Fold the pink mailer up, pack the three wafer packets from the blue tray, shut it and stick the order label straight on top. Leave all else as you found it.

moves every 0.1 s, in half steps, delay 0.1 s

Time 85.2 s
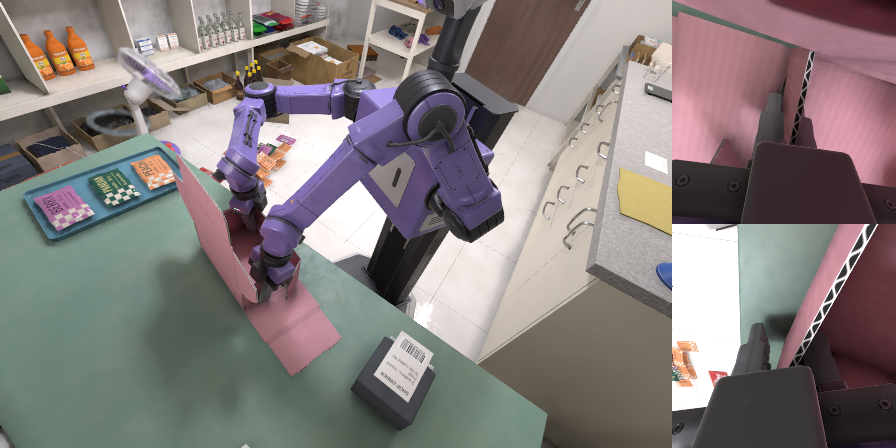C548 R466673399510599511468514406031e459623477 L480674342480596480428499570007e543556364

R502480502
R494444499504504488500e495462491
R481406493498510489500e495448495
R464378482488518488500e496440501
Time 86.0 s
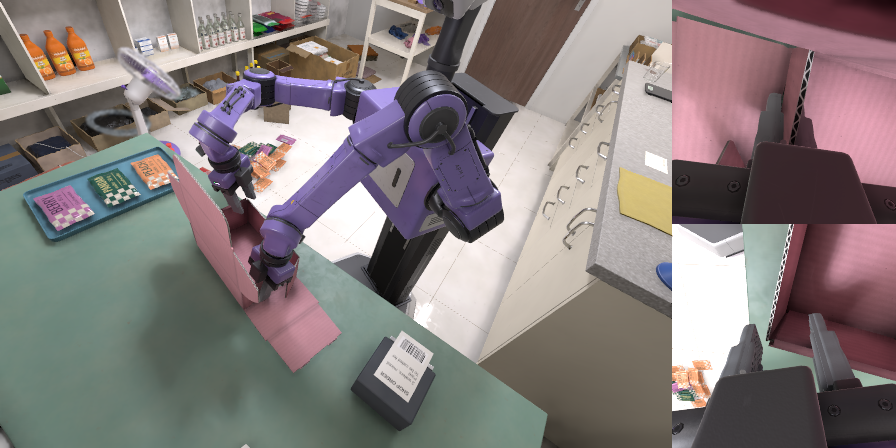C548 R459650396523597499455510411044e459612478 L479673343479596482428498570007e543556363

R459488479473542481500
R465510480473542481500
R467518481471542481500
R466522482471542481500
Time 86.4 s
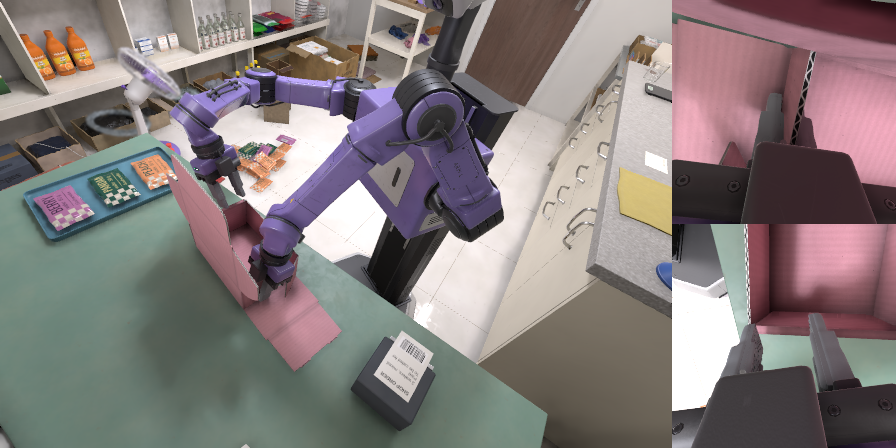C548 R454648394529594482439504421044e459614481 L479674343480596480429499570007e543556364

R466522484473540481500e510546542
R474524488480530487500 L503512496
R483526491 L503508496
R493528495 L503504494
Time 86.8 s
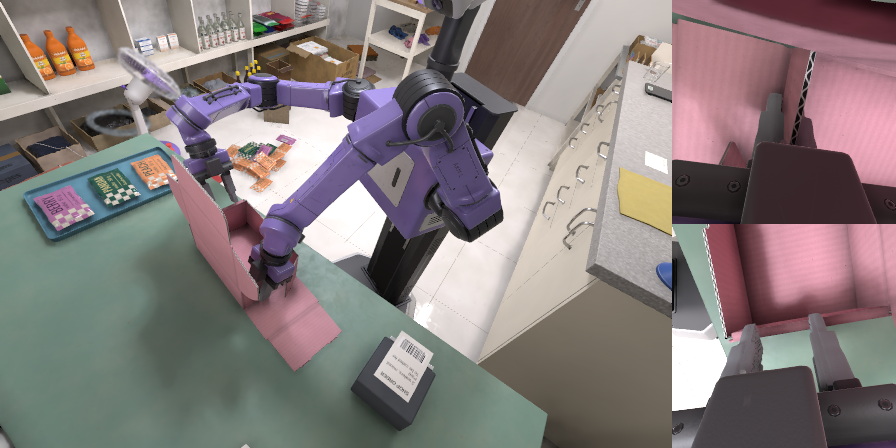C548 R449651392533587464425501434044e460621487 L479674343480596480429499570007e543556364

R499528496 L503500494
R500522498
hold
hold
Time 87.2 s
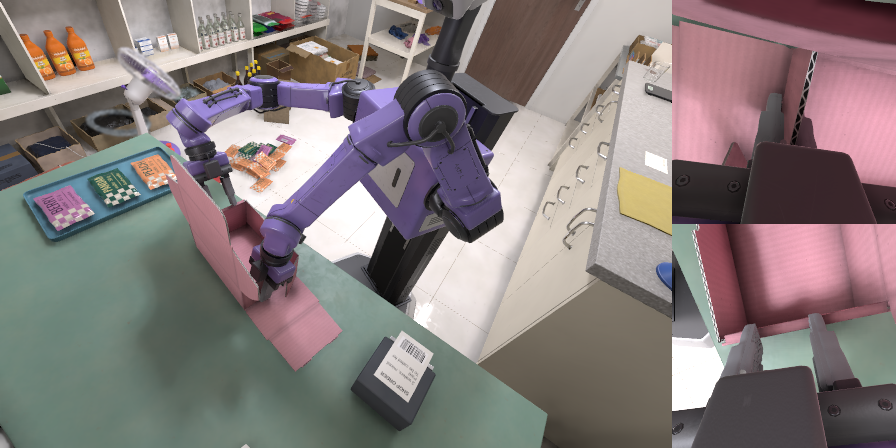C548 R449653391533586462424500435043e460623489 L480673343480596481429500571007e543556364

hold
L497500495500498500540
R498518498 L498492498500500500540
L502454500502510500540
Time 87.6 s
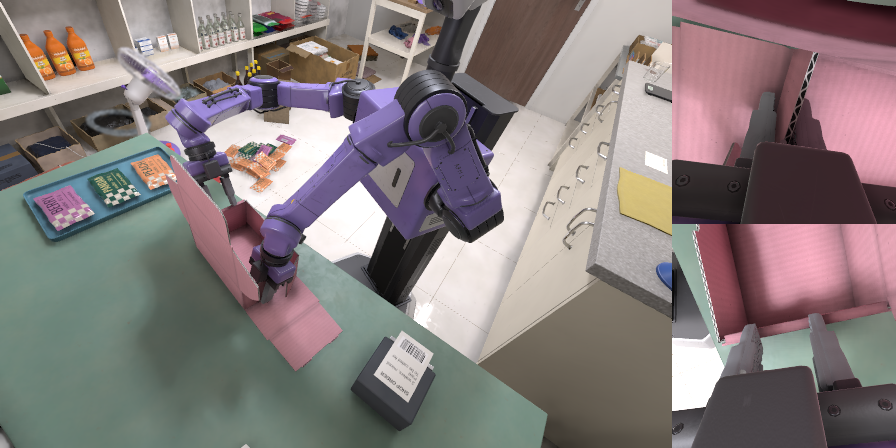C548 R449653391533586462424501435044e460623488 L480673342481596480429500570034e543556364

L506410503502522498514
L510376500503530496500
L518364489505528497500
L541384472509516493500
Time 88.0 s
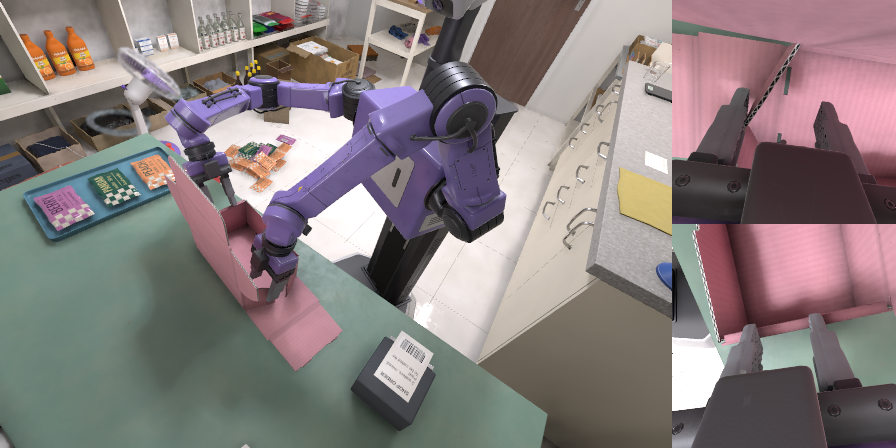C548 R449653391534586462424501435044e460623488 L481661343479596483436500577060e551551360

L568412456516500490500
L595450440521486485500
L608484430525480482500e585494422
L607524424525482482500e564508417
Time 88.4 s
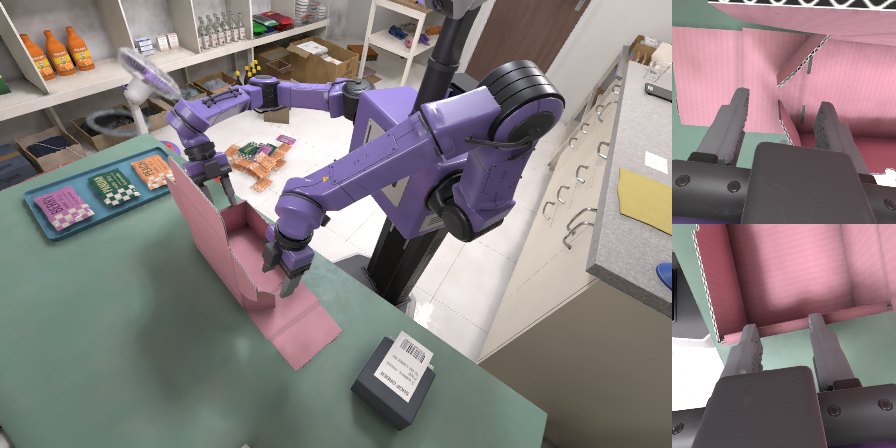C548 R449653391533586462424501435044e460623488 L494647335484598492436496577060e570545349

L598558420523486483500e540520413
L588586417519492483500e518532414
L578596419515496484500
L556576442
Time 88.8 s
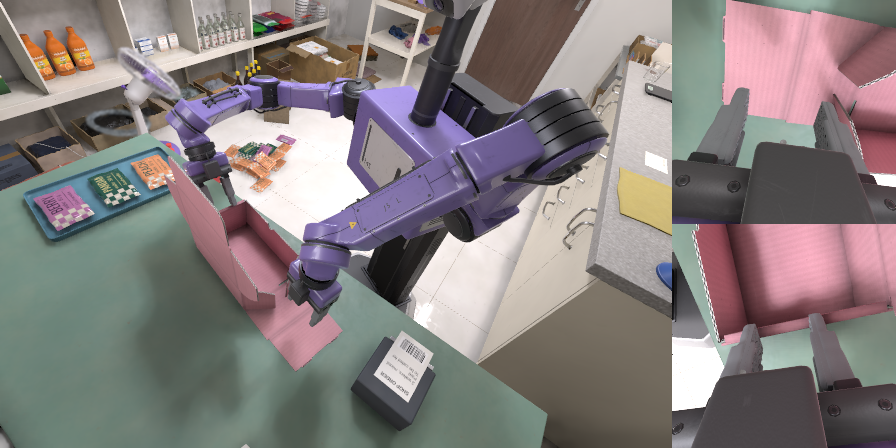C548 R449653391533586462424501435044e460623488 L508656323492600503431493572060e575549335

L534546465
L512520486502500498500
hold
hold
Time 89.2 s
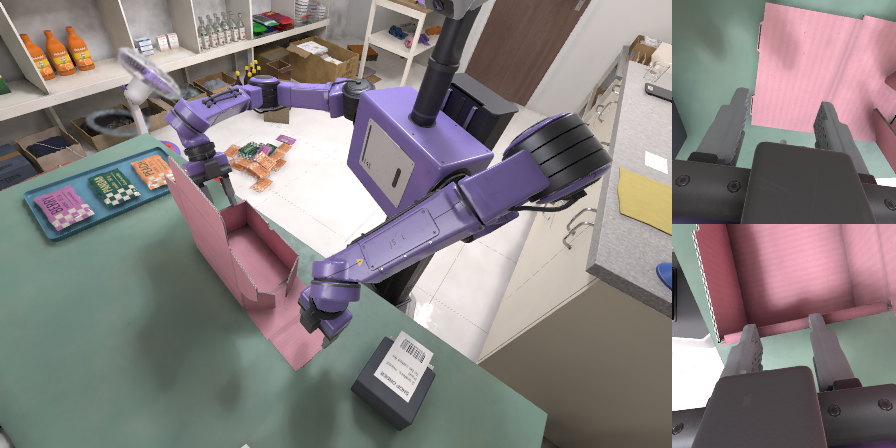C548 R449653391533586462424501435044e460623488 L512662319494600505431493572060e575551332

L498502498
L498508498
L497540495
L497574491
L497584491
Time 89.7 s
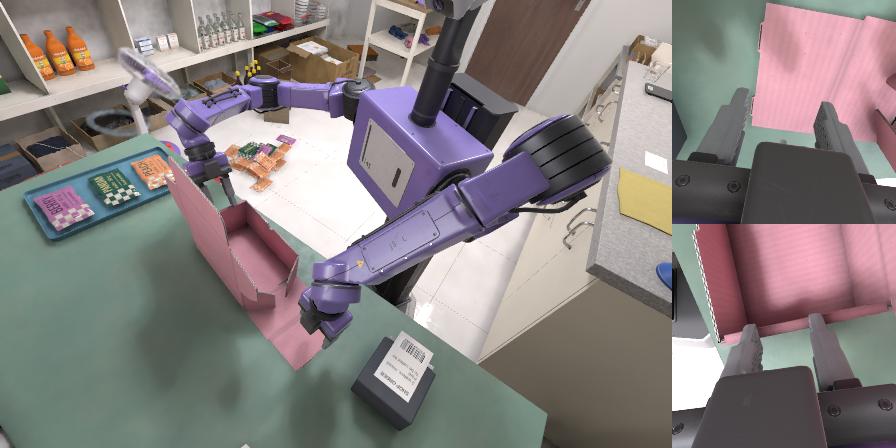C548 R449653391533586462424501435044e460623488 L512664319494600505431492572060e573552330

L495572493
L492544501
L489524508
L484510514
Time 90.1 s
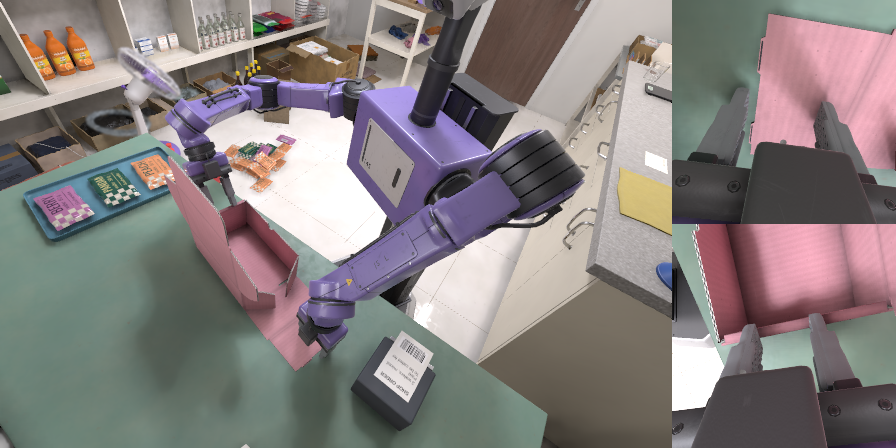C548 R449653391534586462424501435044e460623488 L512674318495600505431493572060e568556328

L481508517
L481508517
hold
R498518498500500502500
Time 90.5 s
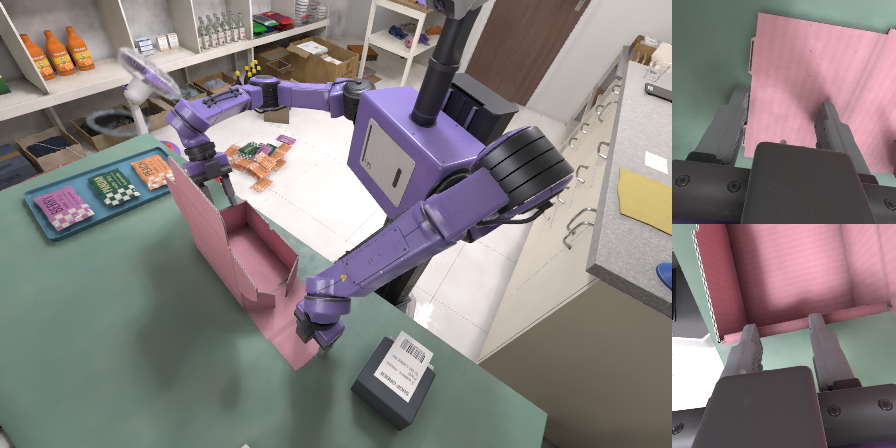C548 R449653391533586462424501435044e460623488 L511675319496600504431494572062e565555329

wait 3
L491504507
L489502506
L489500506
L489498506
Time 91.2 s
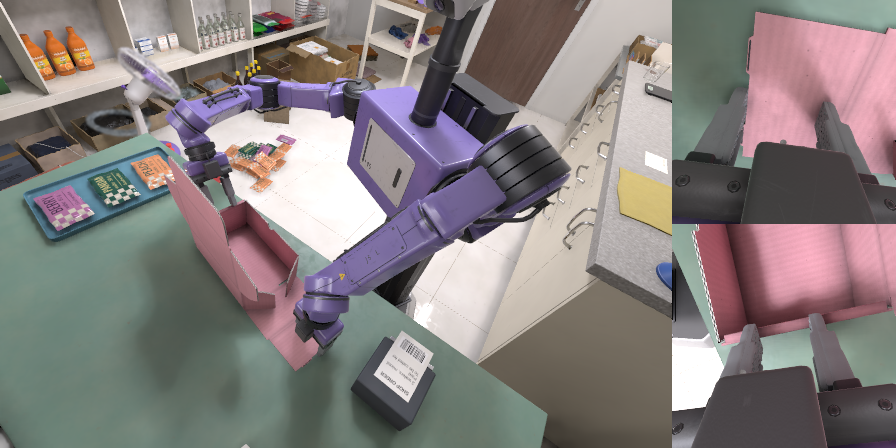C548 R449653391533586462424501435044e460623488 L511675319496600504431495572063e565555330

L489494508
L489490508
L491486509
L491482509505500505500
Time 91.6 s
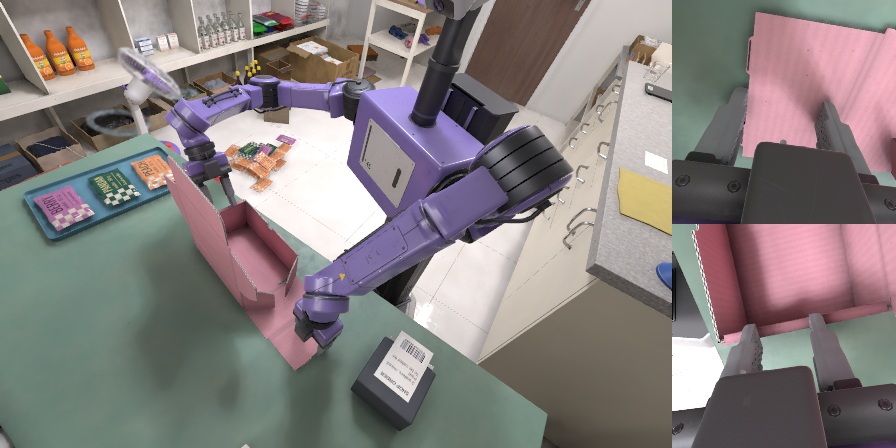C548 R448653391533586462424501435044e460623489 L510674320496600504431494572063e565555330

L489478508
L488474510507498505500
L486470512507498505500
L484466514507498507500
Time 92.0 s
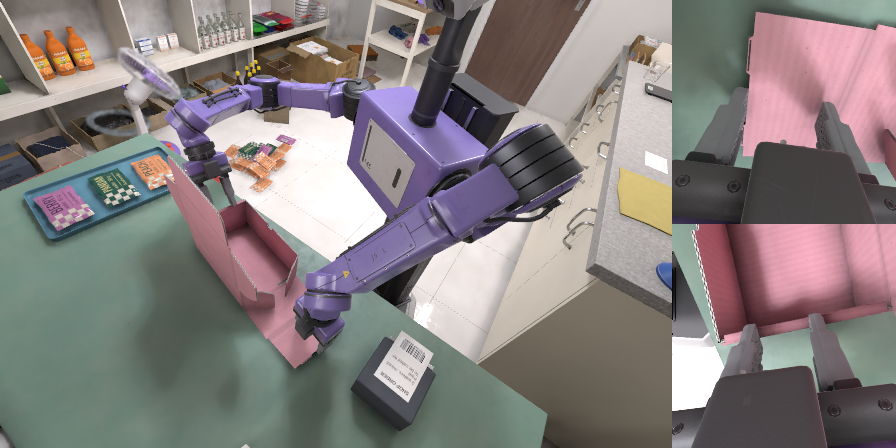C548 R448653391533586462424501435044e460623489 L510670320494600506431492572063e569554330

L483464516509500507500
L481464519509500507500
L476464521509500507500
L474466524509500507500
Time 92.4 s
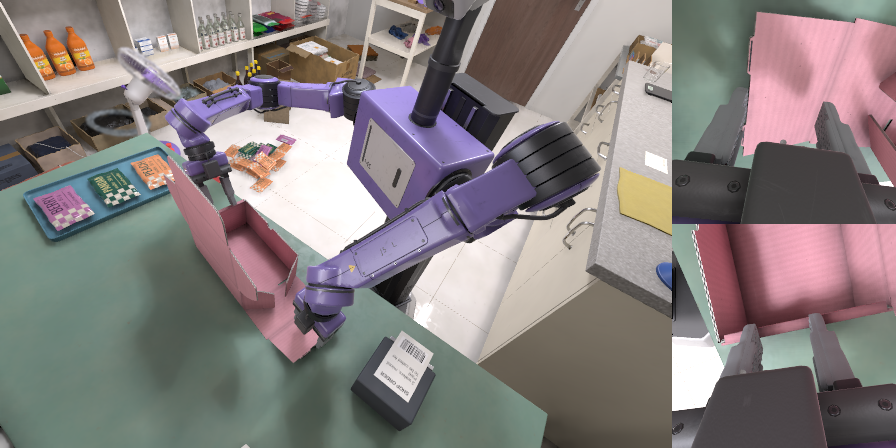C548 R448653391533586462424501435044e460623489 L509664321492599508432489572063e573553330

L472466526509498507500e522498491
L469470528509498507500
L474480524
hold
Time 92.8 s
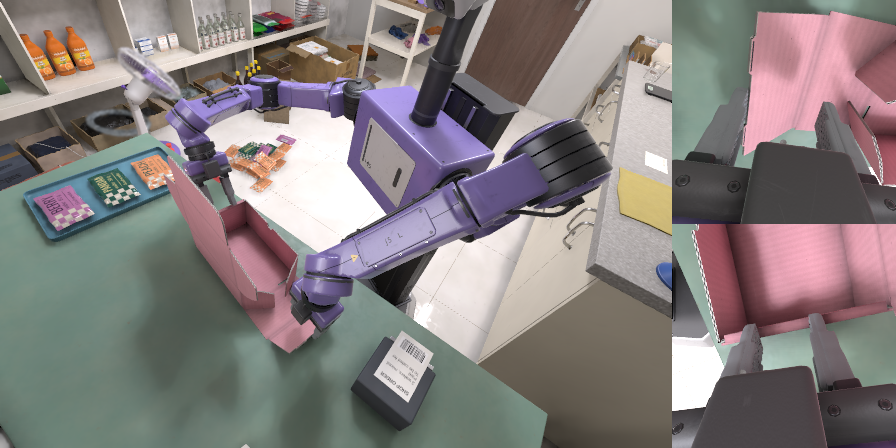C548 R448653391533586462424500435044e460622488 L507659324490599510432486572063e575552330

L486502512505500505500
hold
hold
hold
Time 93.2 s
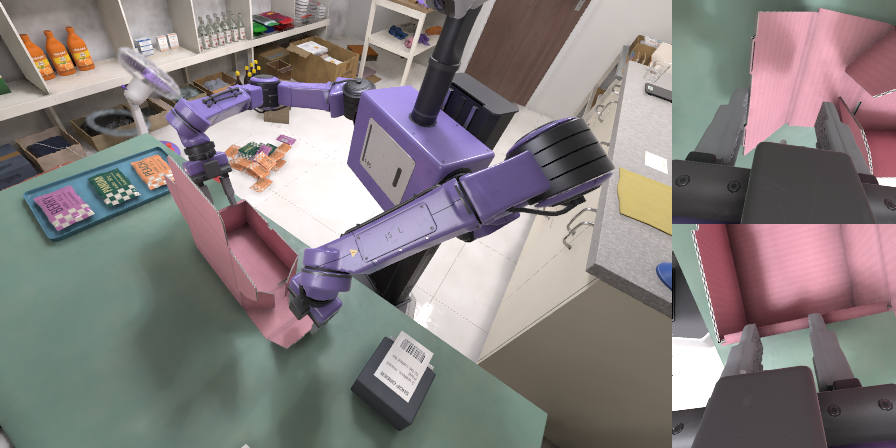C548 R448653391533586462424500435043e460622489 L506658325490599511432485572062e575551330

hold
L511526483507500507500
L530544464511500510500
L537568457512500512500
L532582463513500510500
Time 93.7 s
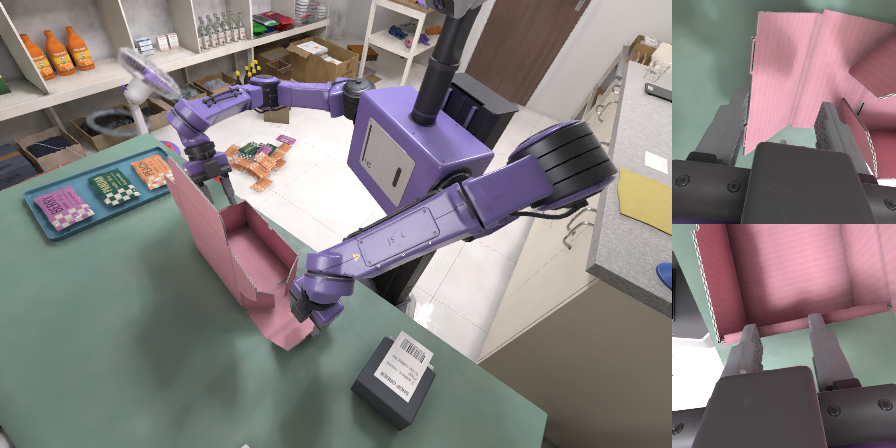C548 R448653392533586462424500435043e460623488 L507660323488599512432483571061e577552328

L520574479509500507500
L507558491
L493528505
R501518496 L483500516502498502500
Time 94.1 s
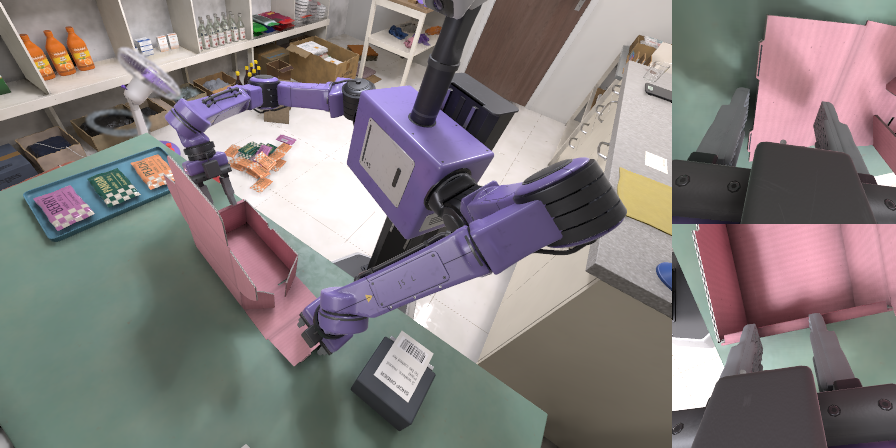C548 R448653391533586462424501435044e460623489 L511671319483597518433476570060e579558320

L471462528503498505500
L461432538507500505500
L452416549512500512500e536490506
L445420554520500517500e540502492
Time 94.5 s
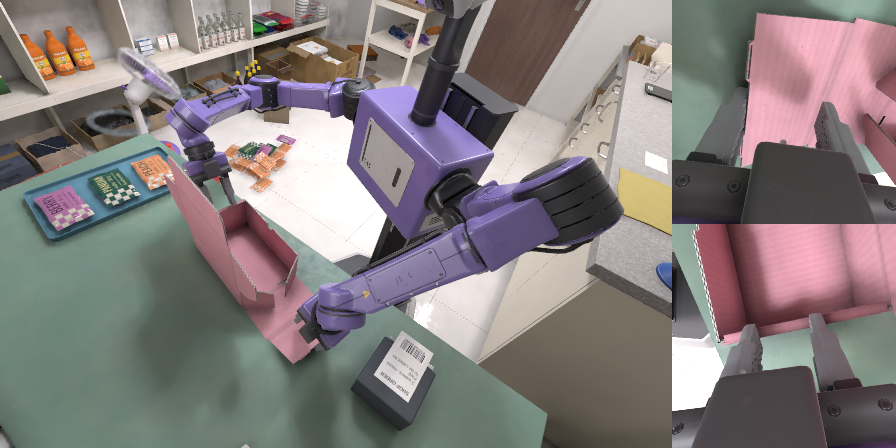C548 R448653391533586462424501435044e460622488 L509668322482597518433474570062e579557321

L457442542518500517500e535510485
L472468524e522510487
hold
hold
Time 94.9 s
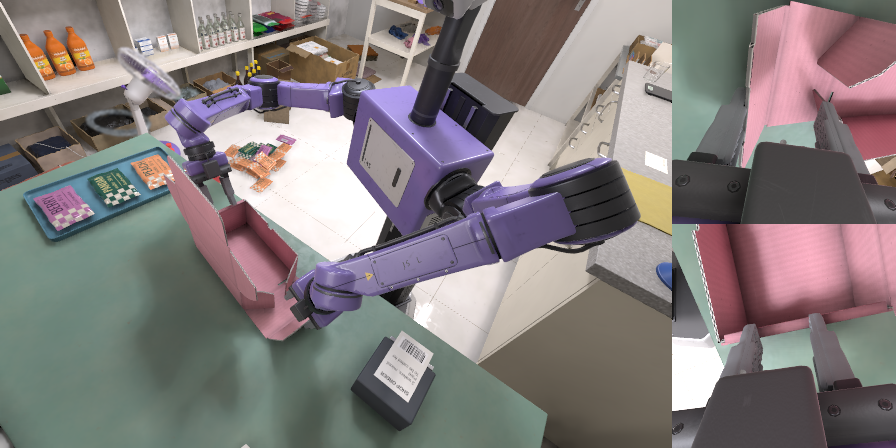C548 R448653391533586462424501435044e460623488 L502657329475593526436464567061e584557320

hold
hold
L501504494502500500460
L506504487502500500460
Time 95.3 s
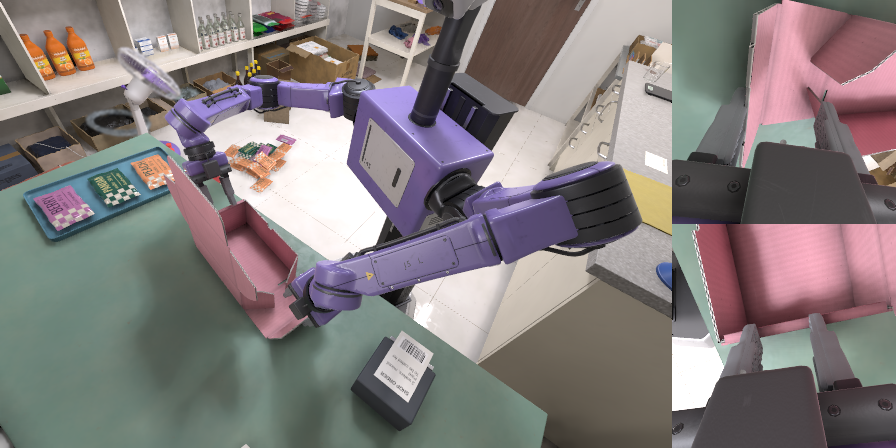C548 R448653391533586462424501435044e460623488 L502657329474593527436462567061e584558320

L511506482504500503460
L513506480504500503469
L515506480504500503500
L513504484504500503500
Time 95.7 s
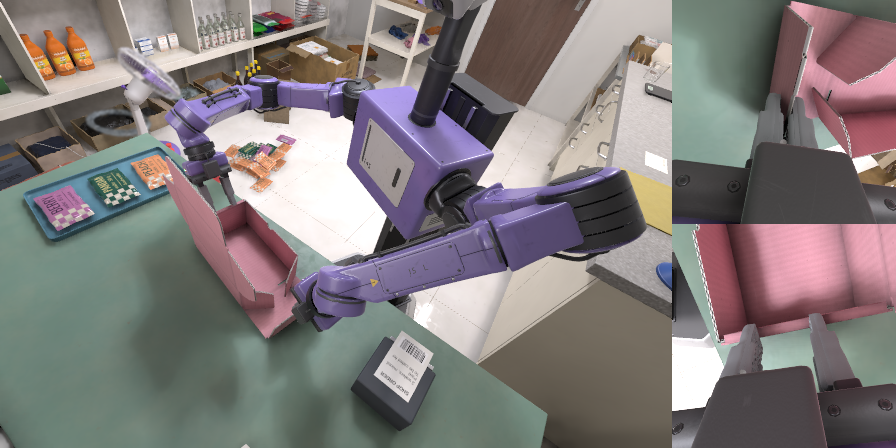C548 R448653391533586462424501435044e460623488 L503657327473592528436461567006e587559318

L506504491
L503504494504498503500
hold
hold
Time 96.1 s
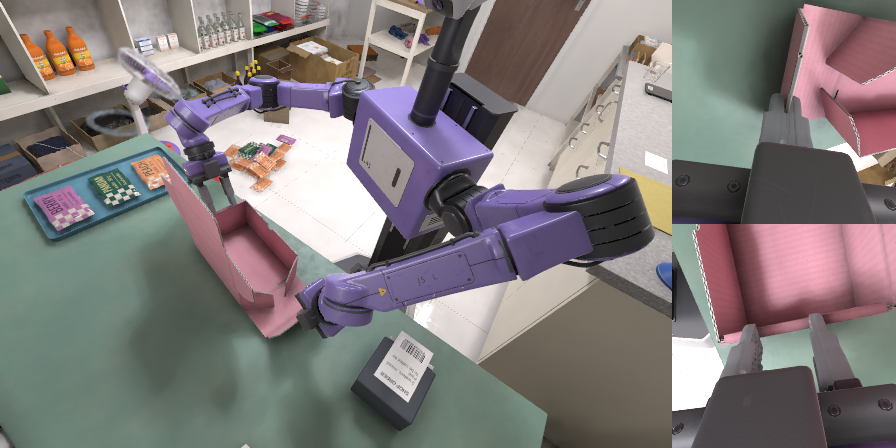C548 R448653391533586462424501435044e460623488 L505658325472592529437460567002e589560317

hold
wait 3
L497502495
L497502493
hold
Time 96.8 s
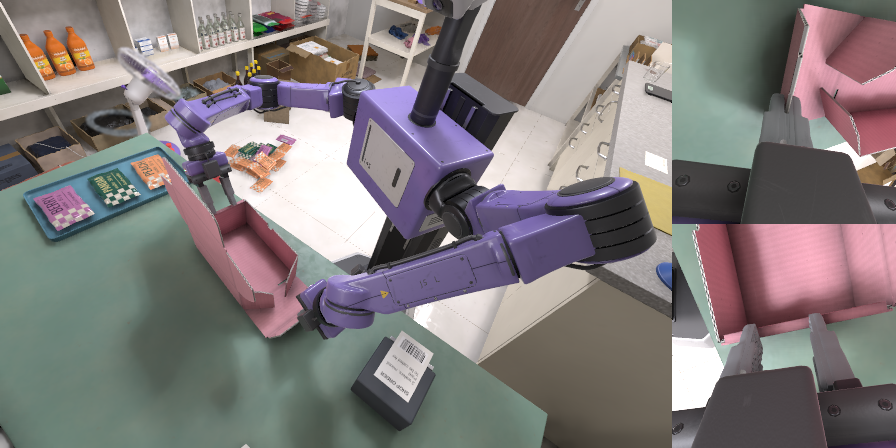C548 R448653391533586462424501435044e460623488 L505658325471591529438459566002e590561317

hold
hold
hold
R494486487501494504488
R494460475501488504500
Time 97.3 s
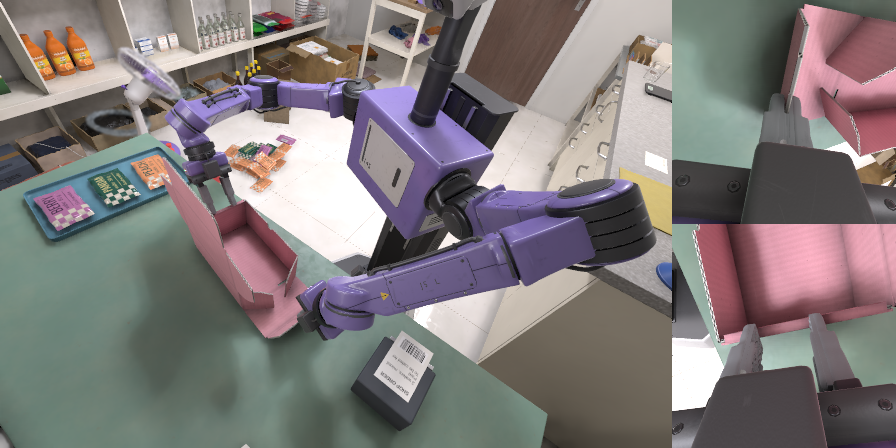C548 R448653391533586462424501435044e460623488 L505658325471591530438459566002e590561316

R517454446503488507500e489474440
R549458423505490507500e492478426
R580476403507494507500e495482416
R594488393507498507500e499484407
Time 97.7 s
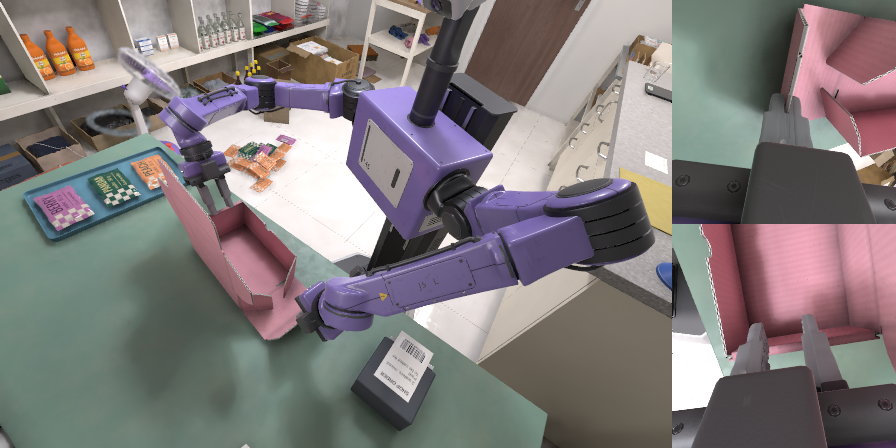C548 R453647382533588466428500430032e459619478 L505658324471591529437459566002e590561317

R597494388505498509500e504482401
R599496388505500507500e510486400
R599496388505500509500e517482395
R601496388505500507500e524480388
